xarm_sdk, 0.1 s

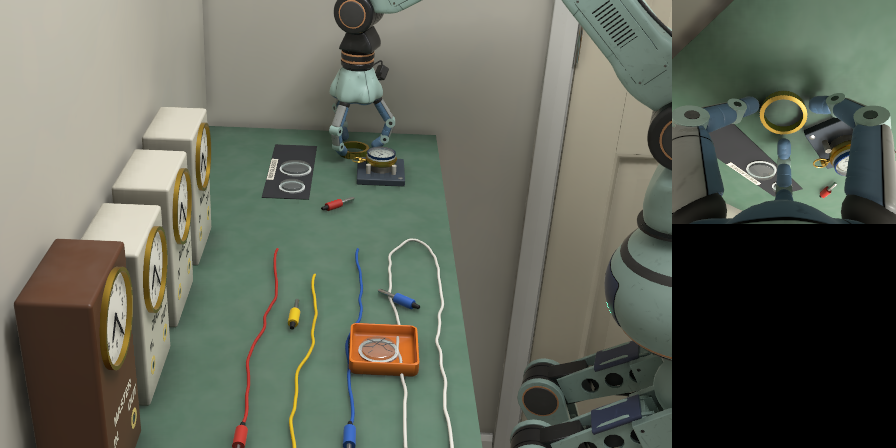R 527 -48 20, 0 0 -100, -68 73 0, 63, tips 0 -39 141, 34 19 141, -34 20 141. Base. Camera 138 1488 678, 23 -86 -46, -96 -28 3
arm.set_servo_cartesian([527.2, -47.6, 20.4, 180.0, 0.1, -136.9])
arm.set_gripper_position(377)
arm.move_thumb(0.0, -39.4, 141.4)
arm.move_index(34.4, 19.4, 141.4)
arm.move_middle(-34.3, 19.9, 141.4)
base.move(0.0, 0.0, 0.0)

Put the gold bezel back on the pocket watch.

arm.set_servo_cartesian([527.1, -47.8, 13.5, 180.0, 0.1, -136.9])
arm.set_gripper_position(375)
arm.move_thumb(0.0, -39.5, 141.4)
arm.move_index(34.3, 19.4, 141.5)
arm.move_middle(-34.3, 20.0, 141.5)
base.move(-0.2, -0.1, 0.0)
